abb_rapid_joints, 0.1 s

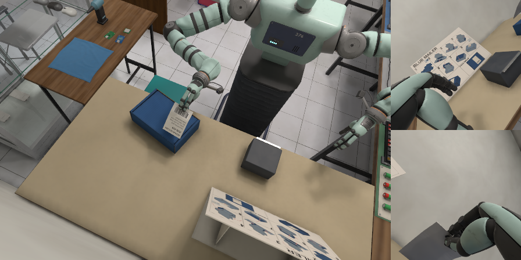R joints 45 62 -37 123 4 -83 105, 602 -260 192, 83 -15 -53, 52 -9 85, 0, tips 13 32 103, 18 41 105, 4 42 105. L joints 47 115 -41 131 89 -26 48, 460 298 171, 20 -24 -95, -93 25 -26, 75, tips 13 5 105, 18 -83 105, 3 -83 105. Torso joints 206. Base. Camera 1036 -100 905, -46 -11 -88, -39 92 9
T_ROB_R: MoveAbsJ [45.4,62.0,-37.1,123.4,4.3,-83.1,104.9], vmax, fine, tool0;
T_ROB_R: g_MoveTo 0.0;
T_ROB_R: Set_thumb [13.0,32.3,103.5];
T_ROB_R: Set_index [18.5,40.7,105.0];
T_ROB_R: Set_middle [3.8,41.9,104.9];
T_ROB_L: MoveAbsJ [47.1,114.7,-40.8,131.2,88.9,-26.3,48.0], vmax, fine, tool0;
T_ROB_L: g_MoveTo 75.3;
T_ROB_L: Set_thumb [12.7,4.7,104.6];
T_ROB_L: Set_index [17.8,-83.3,105.1];
T_ROB_L: Set_middle [3.3,-83.1,104.9];
Set_torso [205.6];
Set_base [0.0,0.0,0.0];

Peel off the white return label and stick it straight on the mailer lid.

T_ROB_R: MoveAbsJ [40.3,70.8,-33.8,124.0,3.6,-77.8,108.9], vmax, fine, tool0;
T_ROB_R: Set_thumb [14.9,40.3,100.5];
T_ROB_R: Set_index [17.3,34.4,102.4];
T_ROB_R: Set_middle [4.0,38.2,102.9];
T_ROB_L: MoveAbsJ [47.1,114.8,-40.8,131.2,89.0,-26.4,48.0], vmax, fine, tool0;
T_ROB_L: g_MoveTo 74.5;
T_ROB_L: Set_thumb [13.1,4.9,104.1];
T_ROB_L: Set_index [17.8,-83.1,105.2];
T_ROB_L: Set_middle [3.8,-82.5,105.2];
